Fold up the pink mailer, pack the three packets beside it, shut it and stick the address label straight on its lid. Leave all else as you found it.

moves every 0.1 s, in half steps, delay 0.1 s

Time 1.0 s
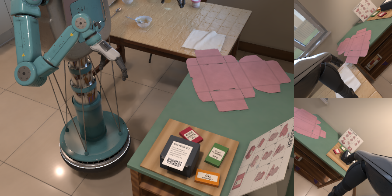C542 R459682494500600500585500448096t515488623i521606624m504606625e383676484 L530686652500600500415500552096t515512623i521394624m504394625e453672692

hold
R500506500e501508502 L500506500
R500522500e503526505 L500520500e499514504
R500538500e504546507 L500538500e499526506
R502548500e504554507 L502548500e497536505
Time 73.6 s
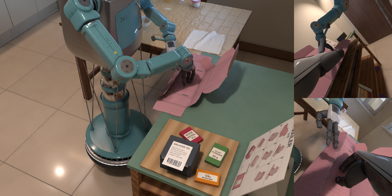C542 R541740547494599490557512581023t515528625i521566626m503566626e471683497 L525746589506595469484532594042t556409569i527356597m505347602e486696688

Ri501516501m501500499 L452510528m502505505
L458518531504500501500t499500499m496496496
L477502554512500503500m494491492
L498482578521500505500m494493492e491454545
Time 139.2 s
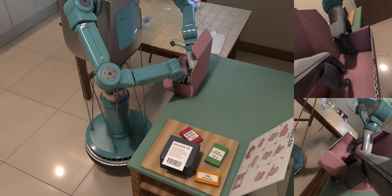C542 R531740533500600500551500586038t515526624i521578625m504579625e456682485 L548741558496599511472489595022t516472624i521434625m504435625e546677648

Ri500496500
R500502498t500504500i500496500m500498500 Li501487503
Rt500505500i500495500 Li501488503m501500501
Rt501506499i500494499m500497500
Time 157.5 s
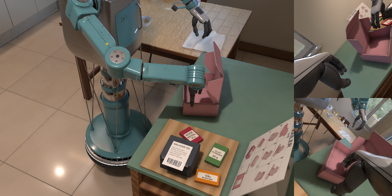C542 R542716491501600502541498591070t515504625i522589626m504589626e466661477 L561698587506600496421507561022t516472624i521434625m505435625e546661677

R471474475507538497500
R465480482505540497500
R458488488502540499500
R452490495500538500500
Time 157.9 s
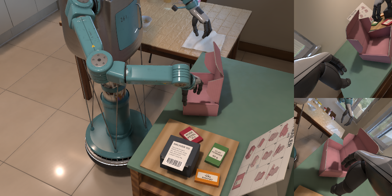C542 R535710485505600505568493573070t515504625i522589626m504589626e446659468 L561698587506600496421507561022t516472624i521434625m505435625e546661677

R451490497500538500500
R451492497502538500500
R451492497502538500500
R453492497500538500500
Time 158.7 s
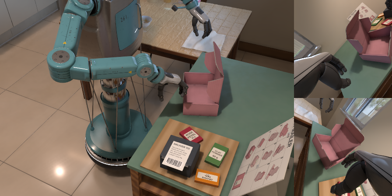C542 R516706484507600501596493527070t515504625i522589626m504589626e420651463 L561698587506600496421507561022t516472624i521434625m505435625e546661677

R457490498500540500500
R457492498500540500500
R458492496500538500500
R470494497500528500500
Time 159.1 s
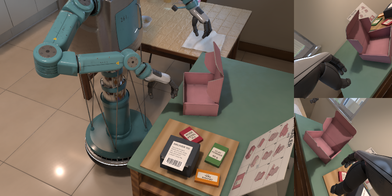C542 R507705483507600499600493499070t515504625i522589626m504589626e410646464 L561698587506600496421507561022t516472624i521434625m505435625e546661677

R488496499
R498500500
hold
hold
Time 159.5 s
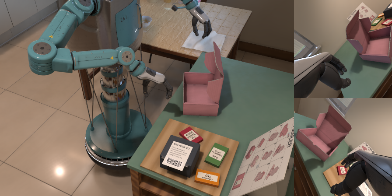C542 R503704483507600498599493486070t515504625i522589626m504589626e407644465 L561698587506600496421507561022t516472624i521434625m505435625e546661677

hold
B500499501
B502492507
B504480516
B506468526
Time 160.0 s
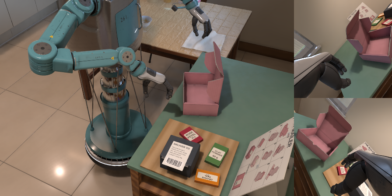C542 R503704482507600498599493487070t515504625i522589626m504589626e407644463 L561698587506600496421507561022t516472624i521434625m505435625e545661676

B509458535
B511450541
B512444546
B513441550
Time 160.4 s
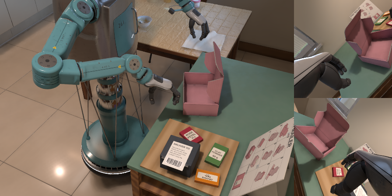C542 R510704471507600499600493497070t515504625i522589626m504589626e417644443 L556698582506600497415507552022t516472624i521434625m505435625e532661669

B514440551
B514441549
B513445546
B511452541
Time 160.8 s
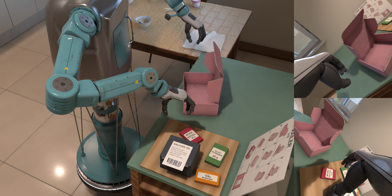C542 R522704456507600500599493513070t515504625i522589626m504589626e435644414 L551698572507600498408507538022t516472624i521434625m505435625e513661655

B508460533
B506470525
B504482516
B502493507
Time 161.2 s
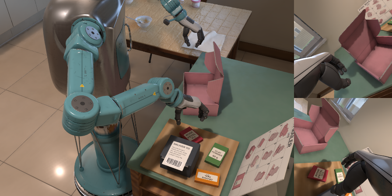C542 R532704447507600501597493524070t515504625i522589626m504589626e450644395 L548698565507600499404507528022t516472624i521434625m505435625e501661644

hold
hold
hold
hold
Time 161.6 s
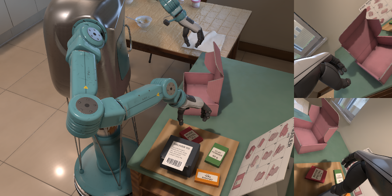C542 R534704447507600501597493525070t515504625i522589626m504589626e452644394 L548698565507600498404507527022t516472624i521434625m505435625e500661643

R500500500
hold
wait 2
R505520515500486502500t500494500i499506500m500506500
R509540533499474504500
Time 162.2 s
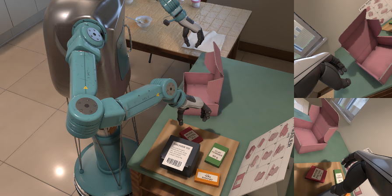C542 R534704446507600501597493525070t515504625i522589626m504589626e451644394 L548698565507600499404507527022t516472624i521434625m505435625e500661643

R511550540499468506500
R511550540499468504500i500502500
R511548540499468504500
R510546535499470504500
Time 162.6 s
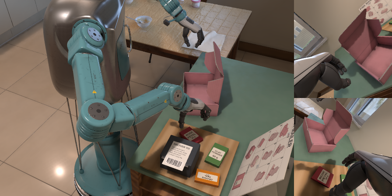C542 R536713454504600502589496545082t515498625i521595626m504595626e458651396 L548698565507600499404507527022t516472624i521434625m505435625e500661643

R507528522500482502500
R502510509500494500500
R500500500
hold
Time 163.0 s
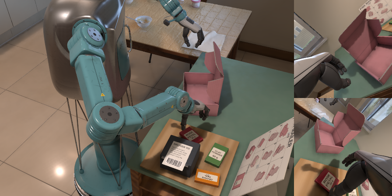C542 R537720459502600501582498557082t515498625i521596626m504595626e463656398 L548698565507600499404507527022t516472624i521434625m505435625e500661643

R500504500t500502500i500498500m500498500
R500530500t500504500i500496500m500496500
R500560500500498500500
R500574500t500500499i500501500m500500499
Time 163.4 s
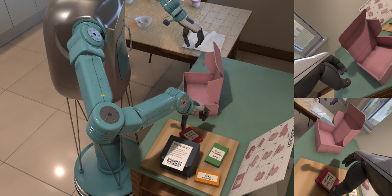C542 R537724459502600501582498557077t515501625i521593626m504593626e464658399 L548698565507600499404507527022t516472624i521434625m505435625e500661643

R500572500500498500500t500505500i500497500m500499499
R500558500t500501500i500499500m500499500
R500542500t500505500i500497500m500497500
R500522500498500500500t500499500m500499501
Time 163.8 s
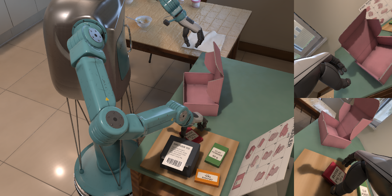C542 R537737459501600502581498559073t515504624i521591626m504592625e465663402 L548698565507600499404507527022t516472624i521434625m505435625e500661643

hold
hold
hold
Rt500502500i500499500m500498500
Rt500505500i500496500m500495500
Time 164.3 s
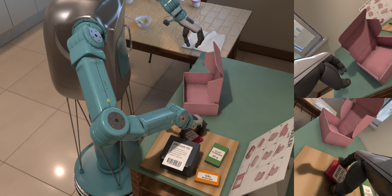C542 R537739459501600501581498559072t515504624i521590626m504591626e465664402 L548698565507600499404507527022t516472624i521434625m505435625e500661643

hold
Rt500505500m500495500
R500502500t500505500i500496500m500495500
Rm500495500
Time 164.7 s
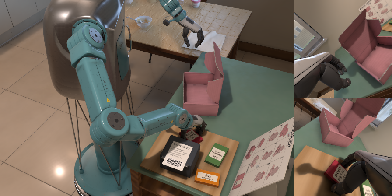C542 R537739459501600501581498559064t515507624i521587626m504586626e465664402 L548698565507600499404507527022t516472624i521434625m505435625e500661643

Rt500505500i500496500m500495500
Rt500505500i500496500m500494499
Rt500505500i500496500m500494499
Rt500505500i500496500m500494500
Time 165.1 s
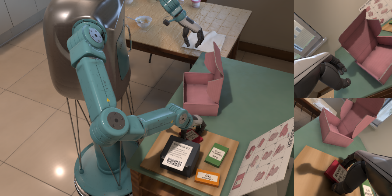C542 R537739459501600501581499559056t515509624i521581626m504579625e465664402 L548698565507600499404507527022t516472624i521434625m505435625e500661643

Rt500505500i500495500m500495500
Rt500501500i500495500m500501500
Ri500494500
Rt500504500i500498499m500498499
Rt501511500i500495499m500495499
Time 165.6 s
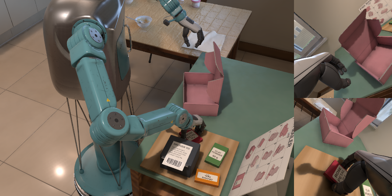C542 R537739459501600501581498559054t515508624i521577626m504578625e465664402 L548698565507600499404507527022t516472624i521434625m505435625e500661643

Rt501518499i500492499m500493499
R500498500t501519498i500491498
R500482500t501519498i500490498m500494499
R502460500
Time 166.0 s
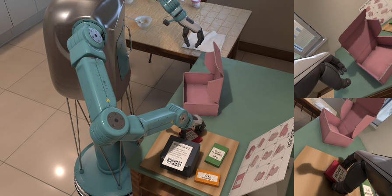C542 R537738459501600501581499559050t515511624i521576625m504576625e465664402 L548698565507600499404507527022t516472624i521434625m505435625e500661643

R502438500
R500422500
R500414500
R500420500
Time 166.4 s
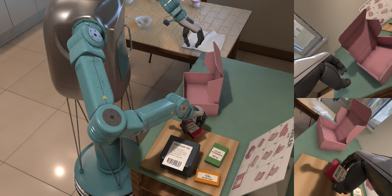C542 R537725459502600501581498558050t515511624i521576625m504576625e464659400 L548698565507600499404507527022t516472624i521434625m505435625e500661643

R500450500
R500482500
hold
hold
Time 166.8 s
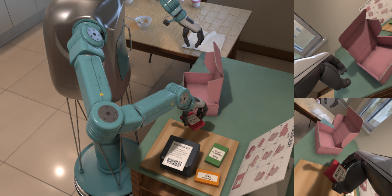C542 R537716459502600501581498559050t515511624i521576625m504576625e463655398 L548698565507600499404507527022t516472624i521434625m505435625e500661643

R498502518500514500500e509504504
R496504536500530500500
R496504544500536500500
R498504545500538500500
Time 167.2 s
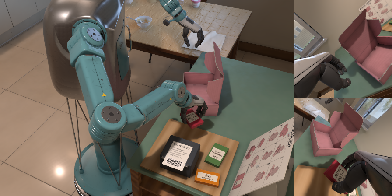C542 R536717464501600501588499547050t515511624i521576625m504576625e465656399 L548698565507600499404507527022t516472624i521434625m505435625e500661643

R496504544500538500500
R496504544500538500500
R496504544500536500500
R496504544500536500500
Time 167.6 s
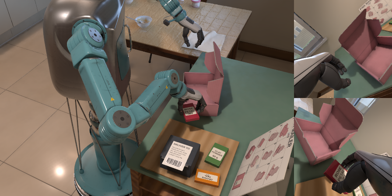C542 R536717473501600500598499521050t515511624i521576625m504576625e471665405 L548698565507600499404507527022t516472624i521434625m505435625e500661643

R498504543500538500500
R497504547500536500500
R502504562500526500500e550542567
R510504578500514500500e556536577
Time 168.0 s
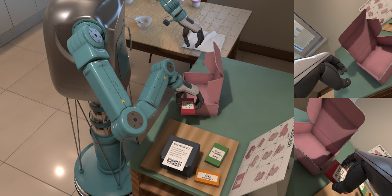C542 R535718483501600501600499494050t515511624i521576625m504576625e478676416 L548698565507600499404507527022t516472624i521434625m505435625e500661643

R517504592498506500500e557532588
R519504601e554528595
R521504604e549522598
R523506602e543514596
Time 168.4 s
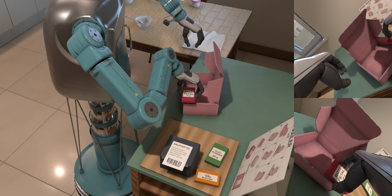C542 R539719506501600500599499490050t515511624i521576625m504576625e493684439 L548698565507600499404507527022t516472624i521434625m505435625e501661643

R537508597
R548512592
R557512588
R557516579
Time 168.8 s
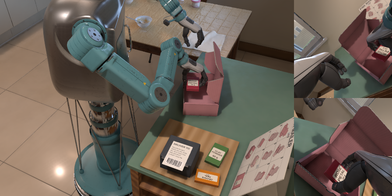C542 R547721524501600499599499490050t515511624i521576625m504576625e498685455 L548698565507600499404507527022t516472624i521434625m505435625e501661643

R538538548
R519560515e494508515
R509570498e487514501
R507568496e485516503
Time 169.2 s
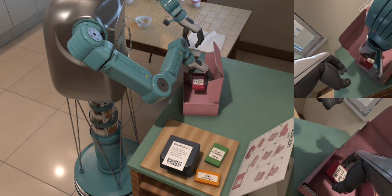C542 R554731533501600499599499490050t515511624i521576625m504576625e501684467 L548698565507600499404507527022t516472624i521434625m505435625e501661643

R502554499e487514503
R500534500
R498516500
R500506500
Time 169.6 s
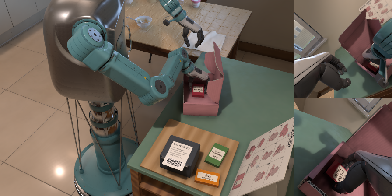C542 R555741532502600500599498490050t515511624i521576625m504576625e498687468 L548698565507600499404507527022t516472624i521434625m505435625e500661643

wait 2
R500500498t500513499i500492499m500495499
Rt500504500i500497500m500498500
Rt500499500i500501500m500501500
R500498500t500499500i500501500
